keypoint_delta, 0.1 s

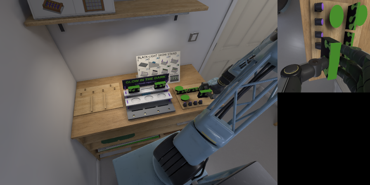R 531 756 620, -4 96 26, -16 -26 95, 19, tips 0 0 166, 30 42 178, 0 42 178, -30 42 179. Base. Camera 1780, 0 77 64, 100 0 0

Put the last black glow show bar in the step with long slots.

R447464492496497517501504488t500505496i500493499m500494499r500494499 B500500500
